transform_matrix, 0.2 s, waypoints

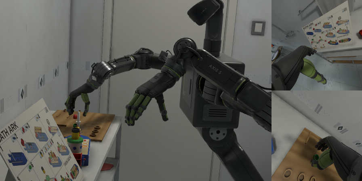R 516 -277 95, 1 1 -100, 96 -27 0, 48, tips 15 16 124, 21 78 125, 4 78 125, -12 79 122, -28 81 109. L 296 401 268, -1 0 -100, -94 -35 0, 96, tips 15 12 123, 21 -106 124, 4 -106 125, -13 -107 122, -28 -104 102. Base. Camera 456 1646 613, -10 -97 -21, -99 8 6
right matrix: 0.267 0.964 0.006 0.516 0.964 -0.267 0.005 -0.277 0.007 0.004 -1.000 0.095; gripper: 0.048; thumb: 0.015 0.016 0.124; index: 0.021 0.078 0.125; middle: 0.004 0.078 0.125; ring: -0.012 0.079 0.122; little: -0.028 0.081 0.109
left matrix: 0.346 -0.938 -0.005 0.296 -0.938 -0.346 0.003 0.401 -0.005 0.004 -1.000 0.268; gripper: 0.096; thumb: 0.015 0.012 0.123; index: 0.021 -0.106 0.124; middle: 0.004 -0.106 0.125; ring: -0.013 -0.107 0.122; little: -0.028 -0.104 0.102
base: 0.000 0.000 0.000

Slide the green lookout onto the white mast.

right matrix: 0.268 0.963 0.008 0.518 0.963 -0.268 0.004 -0.313 0.006 0.007 -1.000 0.069; gripper: 0.047; thumb: 0.016 0.016 0.124
left matrix: 0.345 -0.938 -0.006 0.296 -0.938 -0.345 0.003 0.401 -0.005 0.005 -1.000 0.268
